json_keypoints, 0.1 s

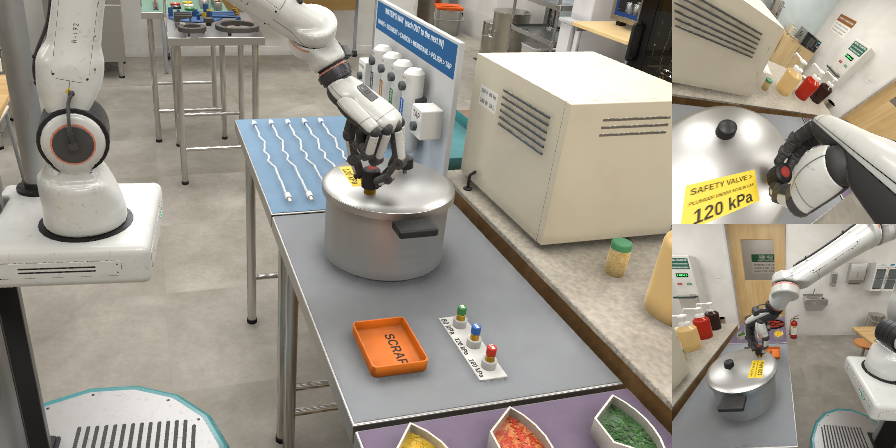R 608 5 220, -1 1 -100, 82 -58 -1, 27, tips 21 41 176, 34 90 178, 9 89 178, -14 61 79, -31 59 72. Base. Camera 333 -1185 735, 15 87 -46, 99 -15 5
{"arm": {"points": [609.2, 4.6, 339.6, 589.2, 18.8, 219.8, 627.4, -8.2, 219.4], "thumb": [21.4, 41.2, 176.4], "index": [33.8, 89.5, 177.6], "middle": [8.5, 89.0, 177.7], "ring": [-14.1, 61.2, 79.3], "little": [-31.1, 59.3, 72.1]}, "base": [0.0, 0.0, 0.000]}

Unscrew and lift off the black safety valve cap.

{"arm": {"points": [609.8, 4.1, 340.0, 595.3, 11.8, 220.1, 624.6, -1.1, 220.0], "thumb": [23.5, 65.2, 169.4], "index": [31.9, 78.0, 174.0], "middle": [8.3, 77.6, 173.5], "ring": [-14.3, 61.6, 78.9], "little": [-30.5, 59.3, 72.1]}, "base": [0.0, 0.1, 0.000]}
